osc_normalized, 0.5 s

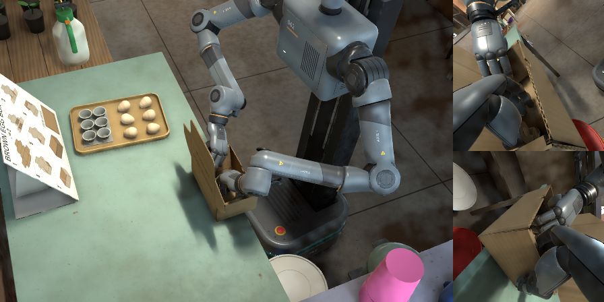R 472 32 822, 55 -7 -83, 12 99 0, 30, tips 17 23 124, 26 70 124, 6 70 124, -15 71 121. L 459 171 799, 14 -3 -99, -2 100 -3, 32, tips 14 -21 123, 26 -72 124, 6 -68 124, -15 -71 121. Base. Camera 962 914 2080, -35 -54 -76, -87 49 4

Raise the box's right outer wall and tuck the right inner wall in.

[0.006, -0.033, 0.011, 0.164, -0.039, -0.098, 0.55, 0.003, 0.039, -0.001, 0.000, 0.014, 0.004, 0.000, -0.026, 0.000, -0.002, -0.037, 0.000, 0.000, 0.000, 0.000, 0.000, 0.000, 0.000, 0.59, -0.004, 0.031, 0.010, 0.004, -0.018, 0.004, 0.000, -0.010, 0.000, 0.000, 0.000, 0.000, -0.001, 0.000, -0.001]
